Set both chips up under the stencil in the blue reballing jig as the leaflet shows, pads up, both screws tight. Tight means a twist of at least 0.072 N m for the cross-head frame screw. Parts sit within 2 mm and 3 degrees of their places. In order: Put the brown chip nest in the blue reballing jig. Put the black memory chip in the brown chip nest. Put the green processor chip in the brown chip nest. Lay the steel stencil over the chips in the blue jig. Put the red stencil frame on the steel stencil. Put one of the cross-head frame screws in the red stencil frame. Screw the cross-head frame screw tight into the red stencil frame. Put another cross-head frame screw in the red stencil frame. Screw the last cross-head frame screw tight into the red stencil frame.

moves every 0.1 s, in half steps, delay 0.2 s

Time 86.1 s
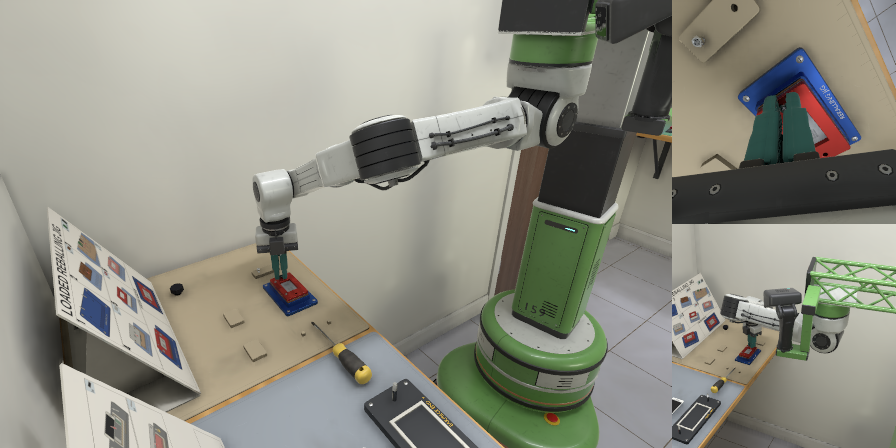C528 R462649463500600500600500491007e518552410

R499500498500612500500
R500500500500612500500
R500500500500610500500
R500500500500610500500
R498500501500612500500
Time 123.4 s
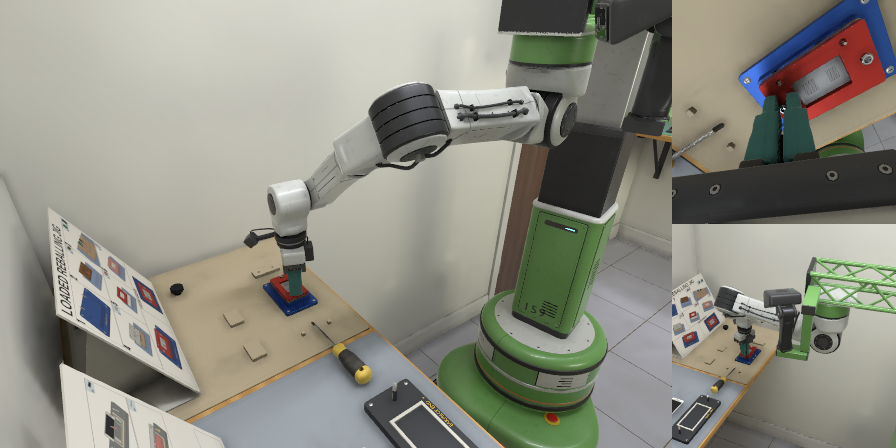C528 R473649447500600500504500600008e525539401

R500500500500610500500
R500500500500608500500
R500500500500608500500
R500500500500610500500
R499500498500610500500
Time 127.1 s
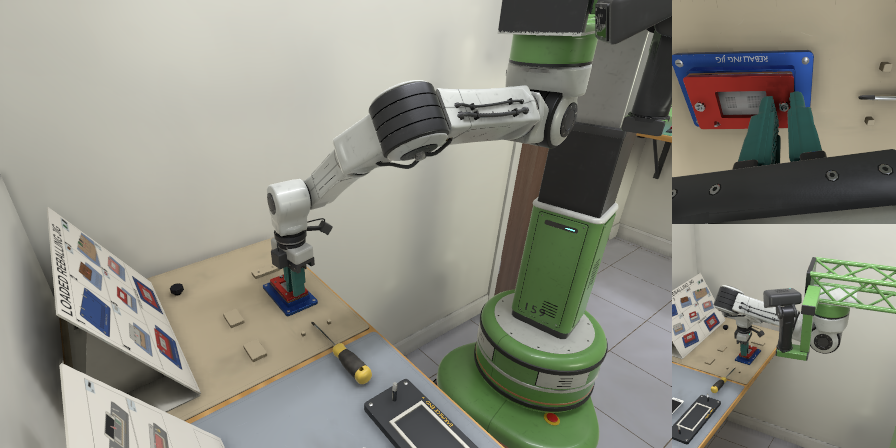C528 R473648447500600500581500441014e525538401

R502500499500396500500
R500500500500396500500
R500498500500396500500
R500498500500396500500
R500500500500396500500
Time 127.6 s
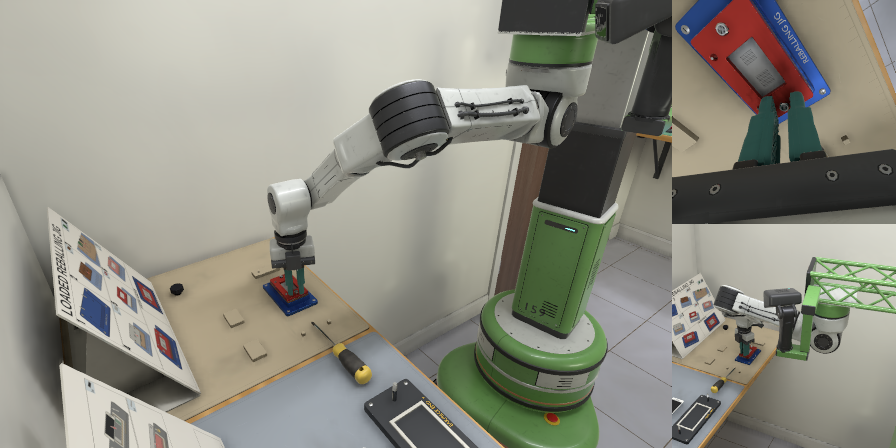C528 R473648447500600500594500533014e525539401

R500500500500394500500e497494505
R500500500500394500500
R501498502500396500500
R501500502500396500500
R500498500500396500500
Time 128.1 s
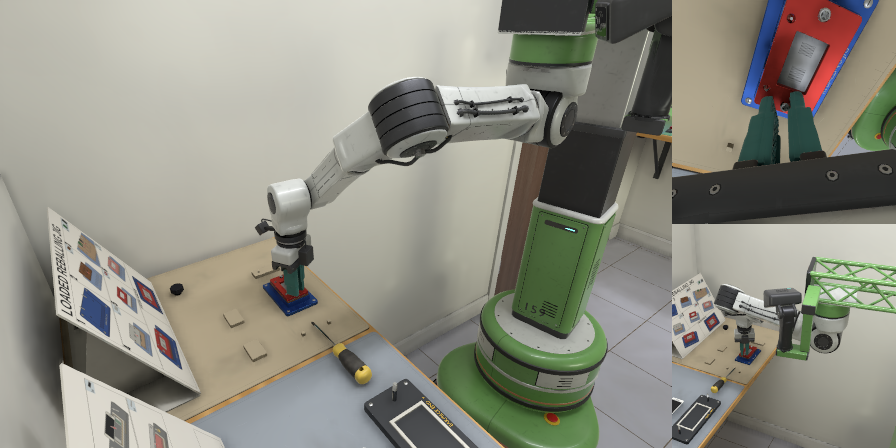C528 R473648447500600500525500597014e525538401

R500500500500396500500
R500500500500396500500e496494507
R500500500500396500500
R501498502500396500500
R502498501500396500500
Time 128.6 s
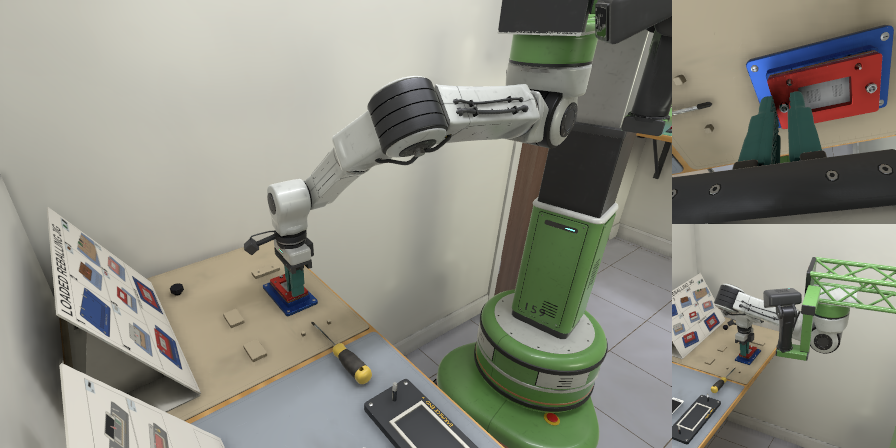C528 R473648447500600500434500575014e525537402

R500498500500396500500
R500500500500394500500
R500500500500402500500
R500502500500440500500
R500502500500478500500
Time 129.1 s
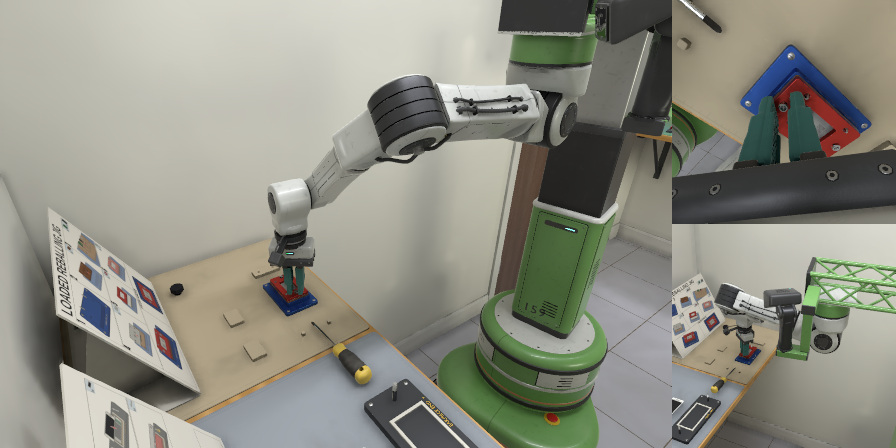C528 R473648447500600500401500490014e525537402

hold
hold
R502500499499500498486
hold
R501500502
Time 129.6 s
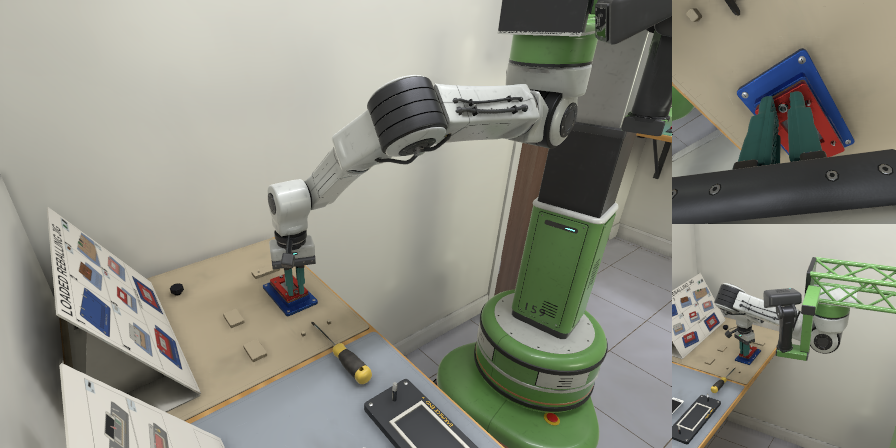C528 R473648447500600500402500480014e525537402

hold
hold
hold
hold
hold
R500500500501544502500
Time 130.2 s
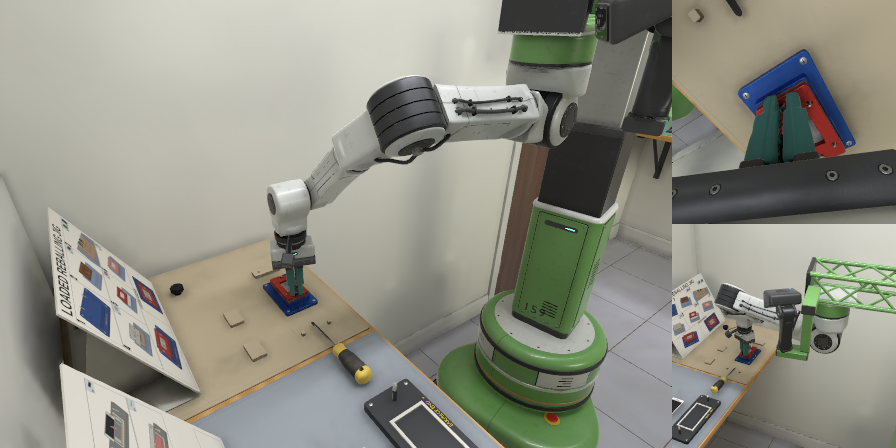C528 R473648447501600500402500480007e525537402

R500500500501588502500
R501500502500602500500
R501500502500602500500
R501500502502604499500e499498502
R501500502502604499500
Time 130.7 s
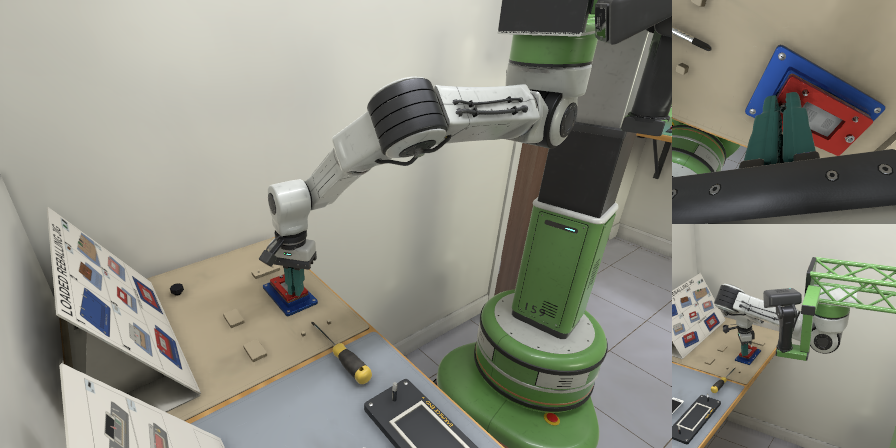C528 R473648447500600499412500547007e525538402

R501500502500604500500
R500500500500604500500
R500500500500604500500
R500500500500604500500
R500500500500606500500
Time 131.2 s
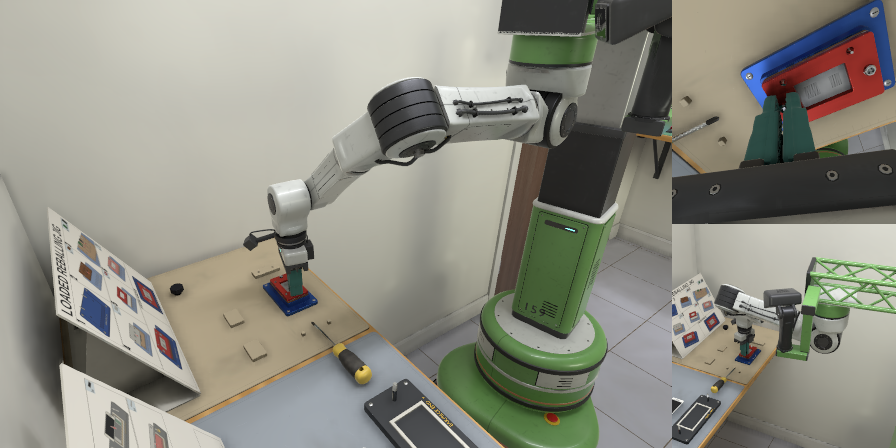C528 R473648447500600500490500599007e525538402

R502500499500604500500
R502500499500604500500
R502500499500604500500e499496502
R500500500500604500500
R500500500499604498500
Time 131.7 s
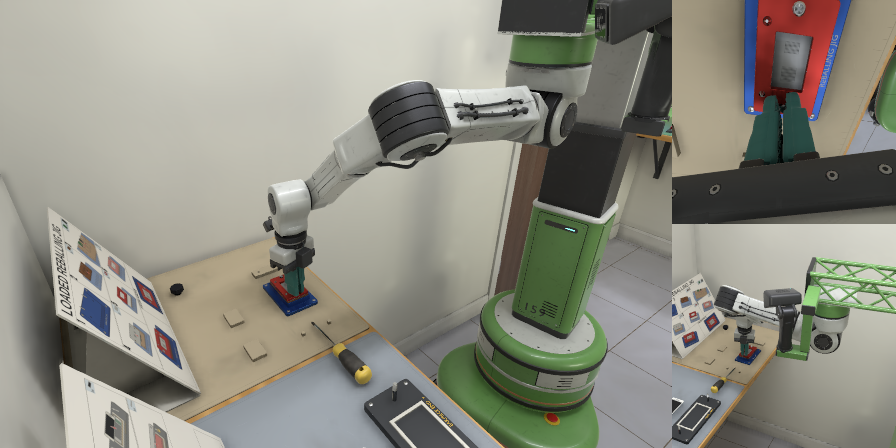C528 R473648447500600500577500564007e525538401

R500500500500604500500
R499500498500604500500
R499500498500604500500
R499500498500604500500
R499500498500604500500
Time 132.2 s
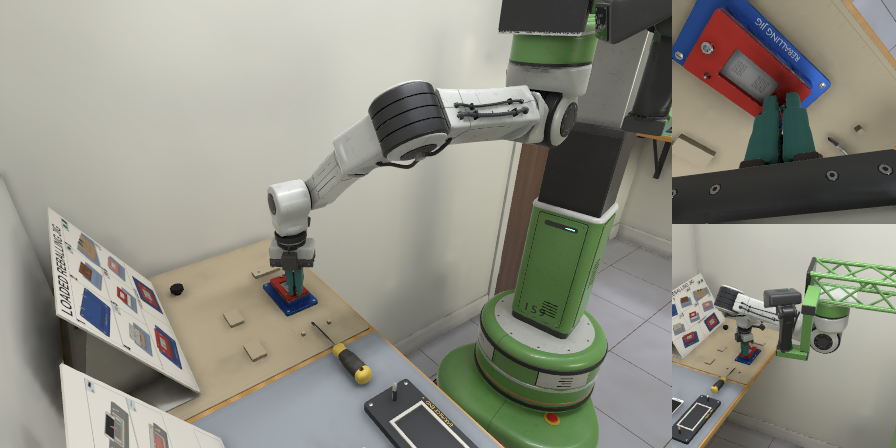C528 R473649447500600500596500473007e525539401

R499500498498604501500e497496505
R499500498499604502500
R498500499500604500500
R498500499500604500500
R498500501500604500500
